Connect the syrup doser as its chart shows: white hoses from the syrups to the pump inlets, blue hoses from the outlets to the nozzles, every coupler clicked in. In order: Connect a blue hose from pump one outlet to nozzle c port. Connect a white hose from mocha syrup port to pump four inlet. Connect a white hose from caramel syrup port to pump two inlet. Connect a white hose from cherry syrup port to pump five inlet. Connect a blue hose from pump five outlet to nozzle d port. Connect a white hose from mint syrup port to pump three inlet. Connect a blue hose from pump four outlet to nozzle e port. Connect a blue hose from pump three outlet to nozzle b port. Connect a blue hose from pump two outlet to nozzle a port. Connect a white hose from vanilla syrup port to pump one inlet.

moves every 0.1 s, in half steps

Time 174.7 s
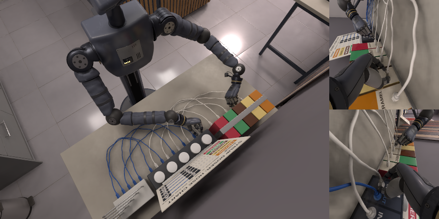C568 R551759312547560435581500558011t517529624i515565625m507544564r490542557l478542552e430727327 L611759356543565438582500557010t517470624i515434626m507456565r490458557l478459552e563713458

R477452521t498498501m499499505r500499504l500499503 L487452531t499502501m499500505r500502506l501502505
R463436529l501497504 L486436543t499501500m499500504r500500504
R449428532m500500502r500500502l501498503 L484428554r500500504l500500503
R443426533m500500502 L481426561m500500502l500500502
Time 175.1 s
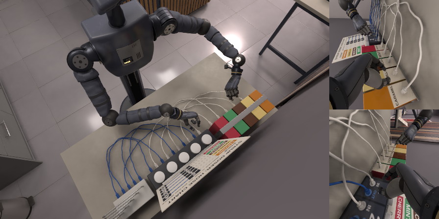C568 R544746318547560435581500559013t516527625i515567626m506543569r490541562l479538557e424728325 L609746366544565438582500557012t516472624i515433626m506457570r490459563l479461557e562705470

R439428534m500500502r500500502 L481428563t499500500m500500502r500500502
R437432534m500500502r500500502l500501501 L484430566m500500502r500500502l501500501
R439436534m500500502 L486436568500498500500m500500502
R445442531m500500502l500501501 L487444563m500500502l500500501e463494543
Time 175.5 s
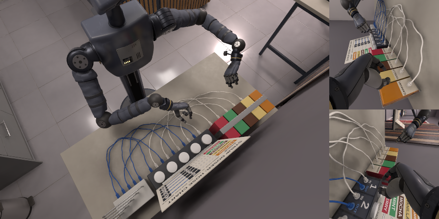C568 R530731325547560435581499559013t515527625i515567626m506543572r490541565l479539559e417728323 L605731380544565438582500558012t515472624i515433626m506457572r490460566l479461559e557699483

R452452525m500500502r500499501 L490452553m500499502e469498532
R465466519500502502500 L493464540e478500522
R476478511m500501501 L497478527e484502513
R489488504 Le491502506
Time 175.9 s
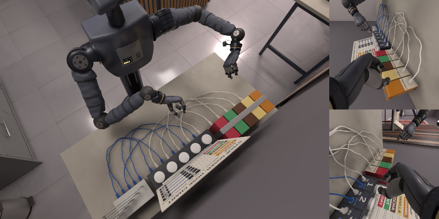C568 R522723330547560435581500558013t515527625i515567626m506543574r490540566l479539559e414727322 L603723389544565438581500558013t515472624i515433626m506456574r490460566l478461560e551699488

L501498504
hold
hold
hold
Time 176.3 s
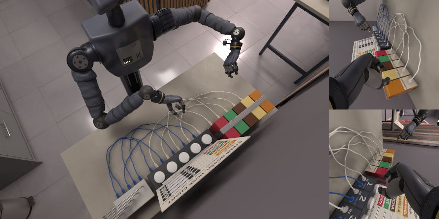C568 R522723330546560435581500558013t515527625i515567626m506544574r490540566l479539559e414727322 L603723389544565438581500558013t515472624i515433626m506456574r490460566l478461560e551699488

hold
hold
hold
hold
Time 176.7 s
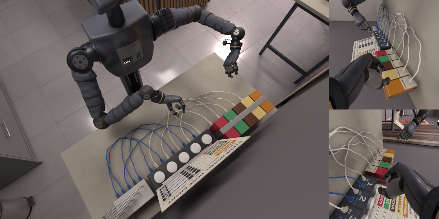C568 R522723330546560435581500558013t515527625i515567626m506544574r490540566l479539559e414727322 L603723389544565438581500558013t515472624i515433626m506456574r490460566l478461560e551699488

done
